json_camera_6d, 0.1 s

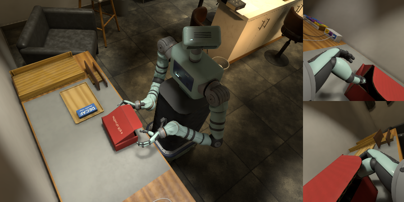R -212 60 1317, -72 61 -33, -69 -66 31, 0, tips 11 32 103, 16 43 104, 3 43 106. L -67 209 1202, -97 -10 23, 22 -78 59, 61, tips 13 -2 105, 17 -77 105, 4 -75 105. Base. Camera 1210, 9 -58 -81
{"right": {"position": [-0.212, 0.060, 1.317], "rotation": [0.031, -0.450, -0.893, -0.689, -0.656, 0.307], "gripper": 0.000, "thumb": [0.011, 0.032, 0.103], "index": [0.016, 0.043, 0.104], "middle": [0.003, 0.043, 0.106]}, "left": {"position": [-0.067, 0.209, 1.202], "rotation": [-0.124, -0.618, -0.776, 0.223, -0.780, 0.585], "gripper": 0.061, "thumb": [0.013, -0.002, 0.105], "index": [0.017, -0.077, 0.105], "middle": [0.004, -0.075, 0.105]}, "base": [0.000, 0.000, 0.000]}

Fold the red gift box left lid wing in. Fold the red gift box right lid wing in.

{"right": {"position": [-0.212, 0.062, 1.317], "rotation": [0.029, -0.444, -0.895, -0.693, -0.655, 0.302], "gripper": 0.000, "thumb": [0.010, 0.046, 0.098], "index": [0.017, 0.031, 0.100], "middle": [0.003, 0.040, 0.105]}, "left": {"position": [-0.076, 0.211, 1.182], "rotation": [-0.217, -0.618, -0.756, 0.347, -0.772, 0.532], "gripper": 0.081, "thumb": [0.013, 0.010, 0.104], "index": [0.017, -0.087, 0.105], "middle": [0.004, -0.090, 0.105]}, "base": [0.000, 0.000, 0.000]}
